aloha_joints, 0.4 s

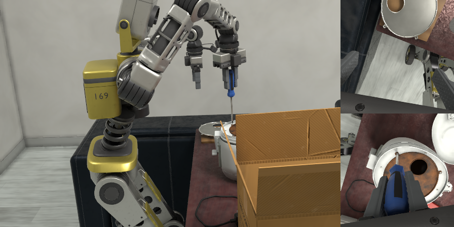R joints 144 -2 -128 95 -30 62 122, 373 33 324, 2 2 -100, 87 48 2, 24. L joints 132 98 -120 128 93 -103 31, 287 390 241, 0 0 -100, 0 -100 0, 110. Torso joints 396. Base. Camera 97 -1621 817, 3 94 -33, 100 -6 -7
[2.309, 1.718, -2.098, 2.231, 1.619, -1.794, 0.546, 1.00, 2.521, -0.030, -2.232, 1.655, -0.528, 1.089, 2.134, 0.22, 0.396, 0.000, 0.000, 0.000]

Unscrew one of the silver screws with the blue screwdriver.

[2.310, 1.717, -2.097, 2.230, 1.620, -1.795, 0.547, 1.00, 2.425, -0.021, -2.156, 1.590, -0.625, 1.190, 1.796, 0.00, 0.396, 0.000, 0.000, 0.000]
